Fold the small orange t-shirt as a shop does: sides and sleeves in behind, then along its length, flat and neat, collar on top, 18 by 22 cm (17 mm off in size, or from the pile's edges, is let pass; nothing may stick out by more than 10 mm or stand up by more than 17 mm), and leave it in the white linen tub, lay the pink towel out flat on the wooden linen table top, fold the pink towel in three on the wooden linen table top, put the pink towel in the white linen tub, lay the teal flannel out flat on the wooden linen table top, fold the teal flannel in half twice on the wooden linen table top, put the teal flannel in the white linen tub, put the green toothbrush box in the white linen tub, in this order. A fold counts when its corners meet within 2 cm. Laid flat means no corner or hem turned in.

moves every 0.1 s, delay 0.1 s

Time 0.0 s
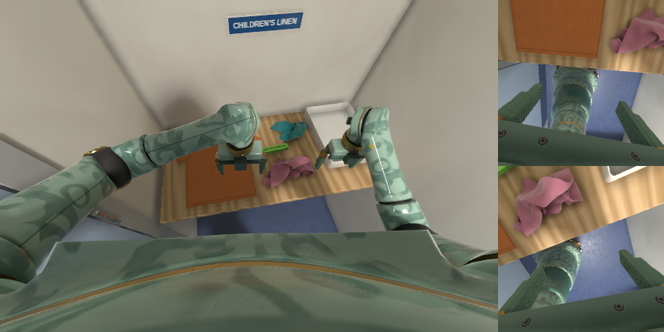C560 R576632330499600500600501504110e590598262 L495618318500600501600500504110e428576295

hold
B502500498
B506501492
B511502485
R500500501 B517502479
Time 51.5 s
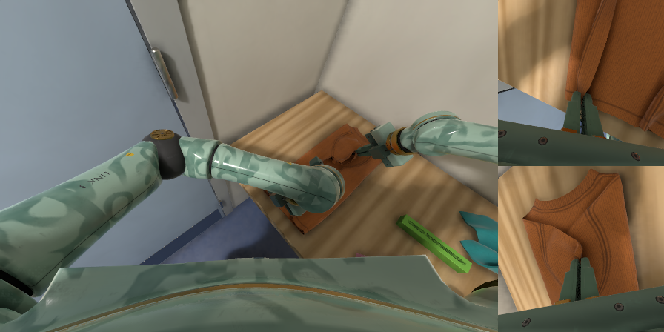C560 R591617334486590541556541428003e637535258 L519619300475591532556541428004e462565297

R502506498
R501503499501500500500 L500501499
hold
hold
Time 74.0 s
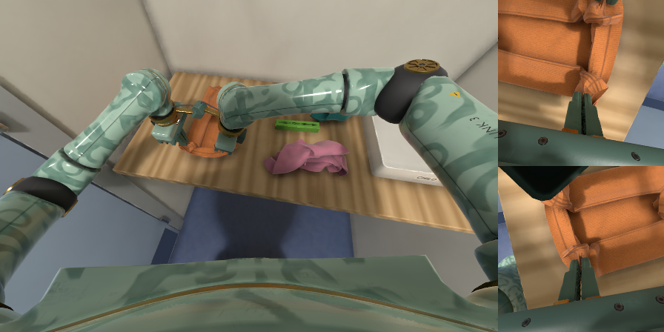C560 R480611333471594518517486598004e565542312 L448610339502599513483513402002e403576279

R500499499
hold
R500499500 L500499500501500500500
R501496503501500499500 L501496503
R501493507502500499500 L501493507502500499500
R502489511503500499500 L502489511503500499500
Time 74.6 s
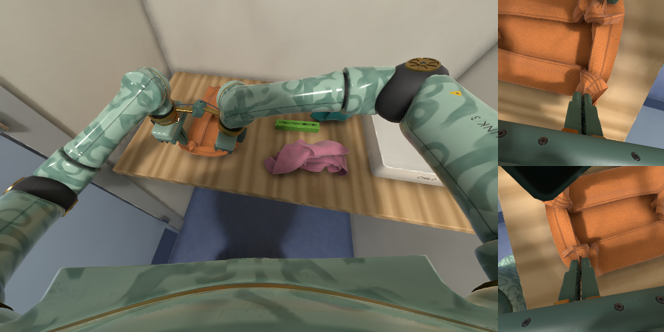C560 R480609334472594519517485597004e565541312 L449609340502599514483515403002e403576279

R502487514504500500500 L502487514504500499500
R503484517505500499500 L503484517505500500500
R503481520505500499500 L504482520506500499500
R503480521505500499500e500486501 L504480521506500499500
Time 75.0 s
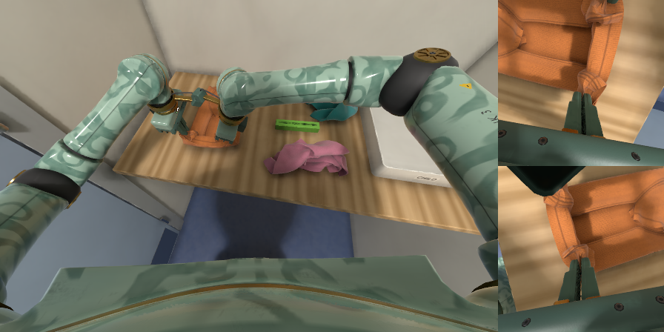C560 R481604341473593525517479596004e565538312 L450603347503598520483520404002e404574282

R504481521506500499500e500486501 L504481521506500499500
R503483518505500499500 L503482519505500499500
R503485516504500499500 L502485515504500499500
R502488512504500499500 L502488512504500499500
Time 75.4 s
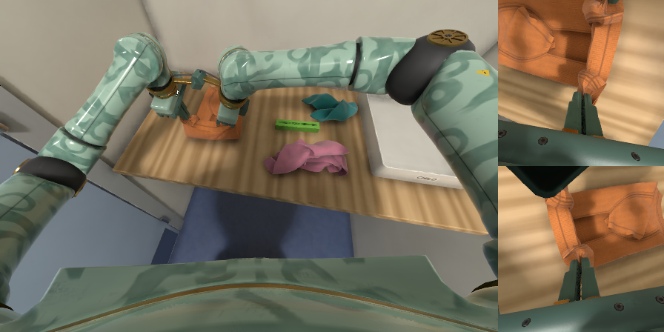C560 R482596350474591531516472595004e565533312 L451595356505596527483528405002e408571287

R502491509 L502492509503500500500
R501494504 L501494505
R500498501501500500500
hold
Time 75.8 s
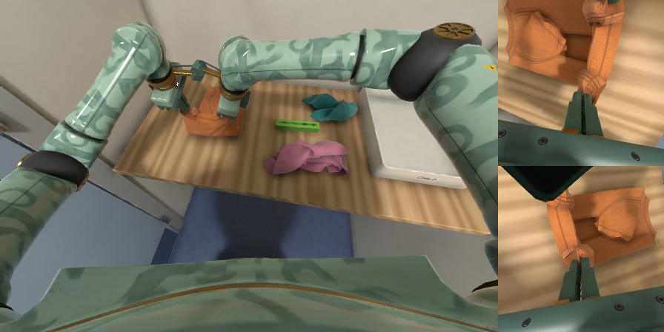C560 R482593353475591534516470594004e565531312 L451592359505595530483531406002e409569289

R500500499
hold
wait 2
B501500500
B504499500
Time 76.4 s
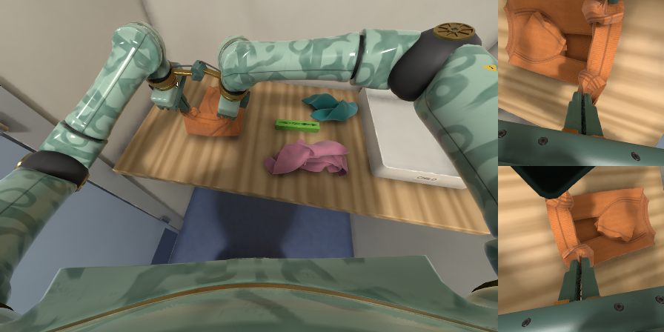C560 R482593353475590534516469594004e565531313 L451592359505595530483531406002e409569289

B508498500
B510498500
B513498500
B515497500
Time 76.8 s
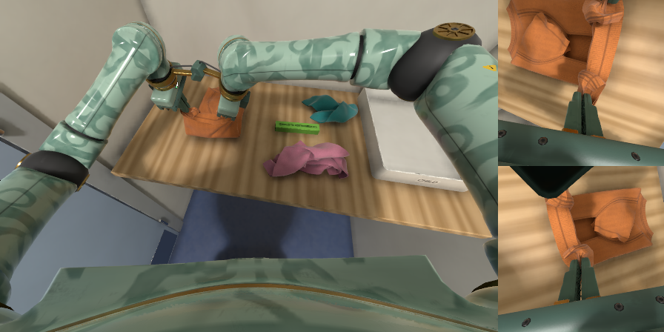C560 R482593353475590534516469594004e565531312 L451592359505595530483531406002e409569289

B517496500
B519496500
B521496500
B522496501
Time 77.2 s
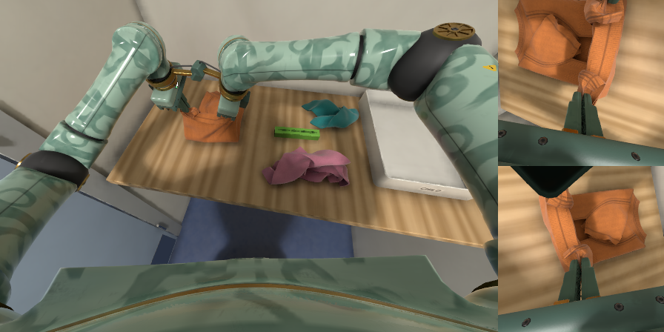C560 R482593353475590534516469594004e565531313 L451592359505595530483531406002e409569289

B523496501
B523495500
B523495500
B522496500
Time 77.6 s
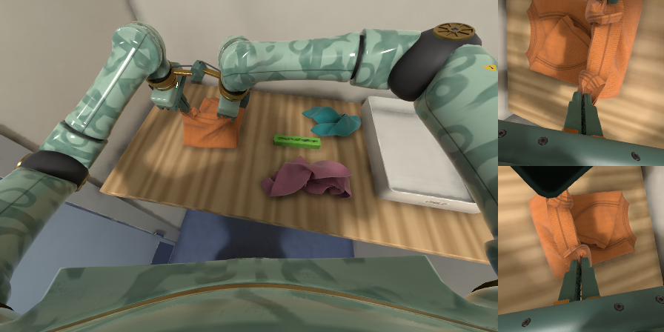C560 R483593353475591534516469594004e565531312 L451592359505595530483531406002e410569289

B521496500
B520496500
B519496500
B517497500
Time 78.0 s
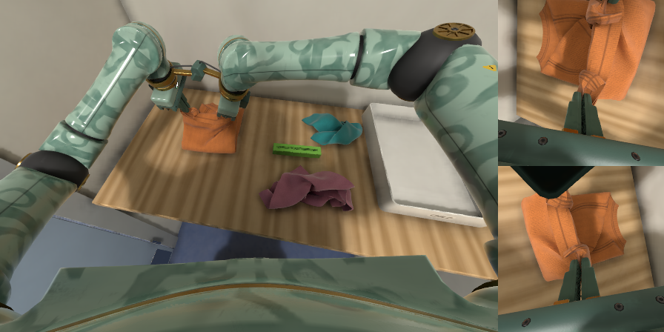C560 R483593353475591534516469594004e565531312 L451592359505595530483531406002e410569289

B514497500
B511498500
B508498501
B505499500
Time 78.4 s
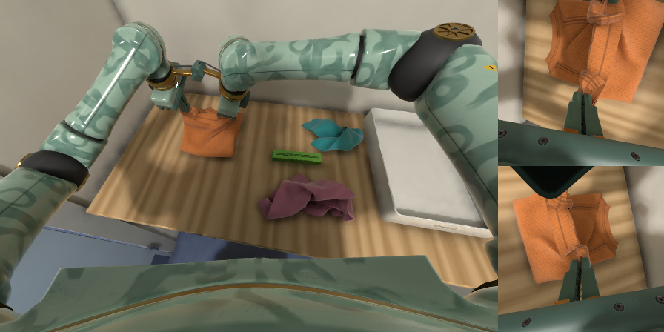C560 R482593353475591534516469594004e565531312 L451592359505595530483531406002e409569289

R500499499
hold
hold
hold
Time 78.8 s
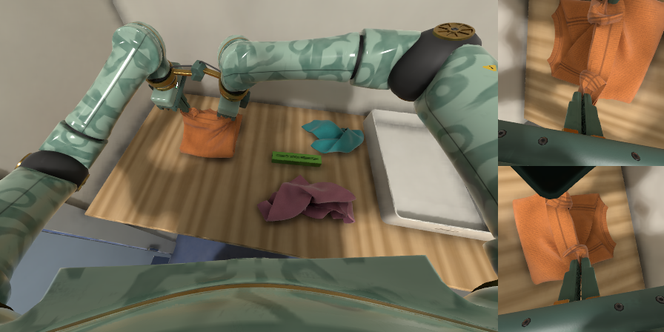C560 R482593353475591534516469594004e565531313 L451592359505595530483531406002e409569289

hold
hold
R501502503 L501502503
R502505508 L502505508
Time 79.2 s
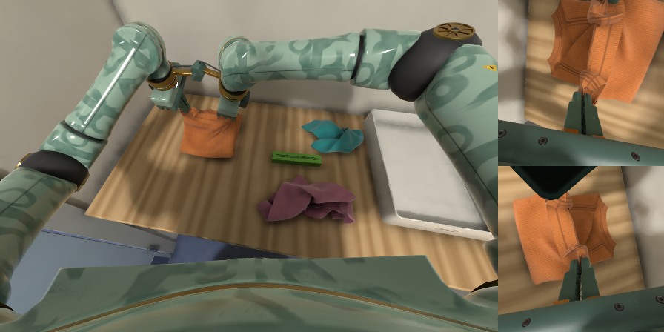C560 R482593353475591534516469594004e565531313 L451592359505595530483531406002e409569289

R502507512 L502507512
R503508513 L502508513
R503510514 L502510514
R504511517 L503512516
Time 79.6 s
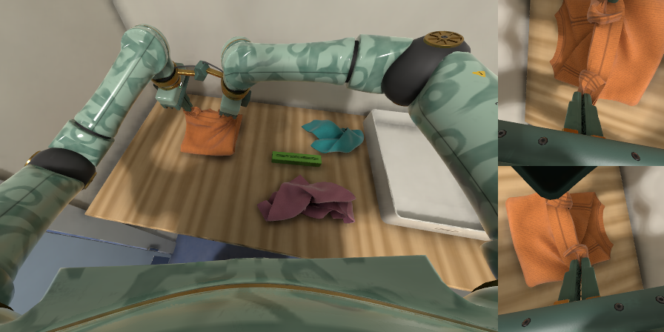C560 R483596358475591534516469594004e564534312 L452595364505595530483530406002e413570290

R504513519 L503514518
R504515519 L503515519
R503516518 L503516519
R504517517 L503516518
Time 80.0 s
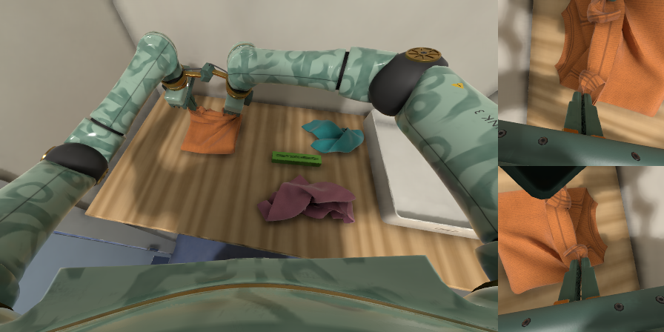C560 R485602365475591534516469594004e561539312 L453602371505595529483530406002e419569293

R504517516 L503516516
R503515515 L503515514
R502514512 L502514512
R501512510 L502512510
